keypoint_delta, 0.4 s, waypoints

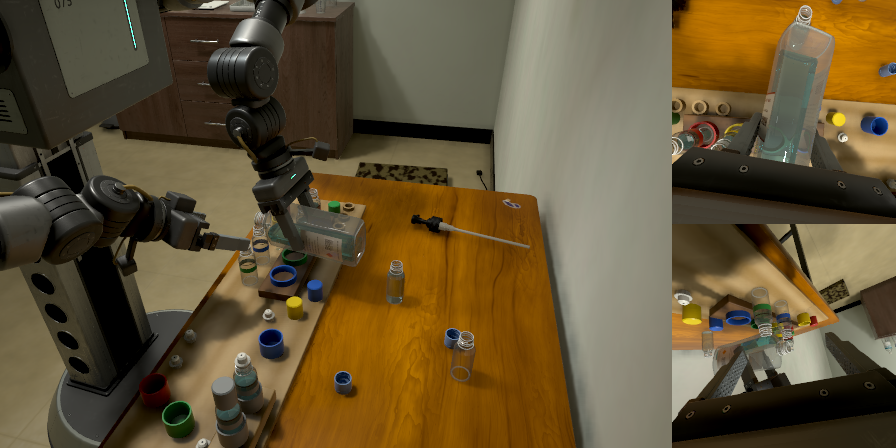R -205 467 694, 55 57 61, -75 0 67, 110. L -62 491 719, 34 93 -14, -40 0 -92, 59. Base. Camera 590, -1 55 84, 100 2 0

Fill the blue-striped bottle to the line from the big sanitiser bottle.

R500500500 L497501502509496502504497491 B500500500
